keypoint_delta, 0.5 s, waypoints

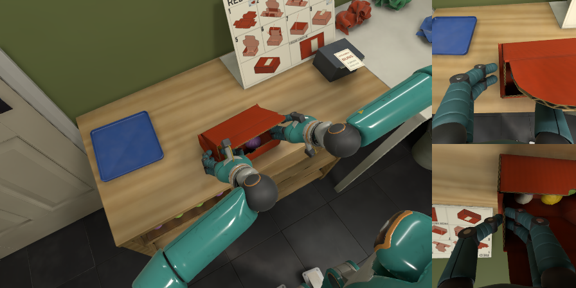R 142 633 414, -42 64 64, -80 6 -60, 0, tips 0 -8 145, 12 8 147, -12 6 147. L -27 631 312, -37 64 67, 90 8 42, 23, tips 0 21 145, 12 -19 147, -12 -19 146. Base. Camera 1531, -4 88 48, 100 5 0

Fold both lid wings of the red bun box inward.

R500500500503501502496502497t500510495i500492496m500494497 L461479464507501504492499497t500505500i500495500m500495500 B500500500
